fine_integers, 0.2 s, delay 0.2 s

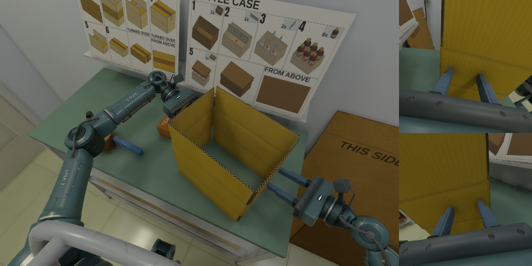R 447 -165 149, 33 91 -26, 94 -34 0, 50. L 543 114 148, -33 -91 -26, -94 34 1, 50. Base. Camera 167 -62 679, 52 24 -82, 41 -91 -1
44691,-16521,14885,-16886,-11779,-12860,5040,54266,11391,14849,11094,-15708,8390,5028,0,0,0

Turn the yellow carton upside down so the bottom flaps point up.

44684,-16157,14755,-16887,-11775,-12856,5028,54148,10798,14765,11014,-15748,8335,5030,-21,-4,0
